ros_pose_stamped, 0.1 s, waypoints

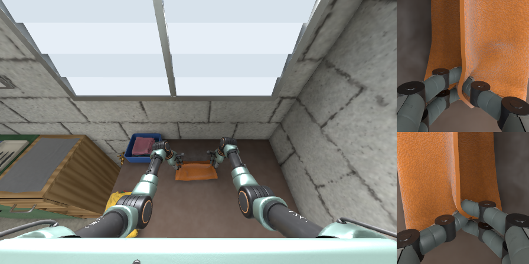R 528 -96 51, -3 27 -96, 100 0 -3, 0, tips 0 -3 141, 12 5 144, -12 5 144. L 521 123 48, 4 -31 -95, -100 -1 -3, 0, tips 0 5 146, 12 -5 147, -12 -4 147. Base. Head 0 50. Camera 131 0 858, 64 0 -77, 0 -100 0
right_pose: {position: {x: 0.5279, y: -0.0957, z: 0.0506}, orientation: {x: -0.701, y: -0.700, z: -0.086, w: 0.106}}
right_gripper: {position: 0.0000}
right_thumb: {thumb_x: 0.0000, thumb_y: -0.0031, thumb_z: 0.1408}
right_index: {index_x: 0.0115, index_y: 0.0054, index_z: 0.1439}
right_middle: {middle_x: -0.0115, middle_y: 0.0051, middle_z: 0.1444}
left_pose: {position: {x: 0.5205, y: 0.1226, z: 0.0477}, orientation: {x: 0.700, y: -0.697, z: 0.124, w: 0.099}}
left_gripper: {position: 0.0000}
left_thumb: {thumb_x: 0.0000, thumb_y: 0.0054, thumb_z: 0.1459}
left_index: {index_x: 0.0115, index_y: -0.0050, index_z: 0.1470}
left_middle: {middle_x: -0.0115, middle_y: -0.0043, middle_z: 0.1473}
base: {forward: 0.0000, left: 0.0000, turn_left: 0.000}
head: {pan: 0.001, tilt: 0.874}

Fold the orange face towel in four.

right_pose: {position: {x: 0.5357, y: -0.0951, z: 0.0452}, orientation: {x: -0.702, y: -0.701, z: -0.086, w: 0.091}}
right_thumb: {thumb_x: 0.0000, thumb_y: 0.0167, thumb_z: 0.1279}
right_index: {index_x: 0.0115, index_y: -0.0126, index_z: 0.1339}
right_middle: {middle_x: -0.0115, middle_y: -0.0134, middle_z: 0.1341}
left_pose: {position: {x: 0.5293, y: 0.1226, z: 0.0418}, orientation: {x: 0.700, y: -0.697, z: 0.124, w: 0.098}}
left_thumb: {thumb_x: 0.0000, thumb_y: -0.0263, thumb_z: 0.1243}
left_index: {index_x: 0.0115, index_y: 0.0197, index_z: 0.1323}
left_middle: {middle_x: -0.0115, middle_y: 0.0227, middle_z: 0.1317}
base: {forward: -0.0005, left: -0.0008, turn_left: 0.000}
head: {pan: 0.001, tilt: 0.857}
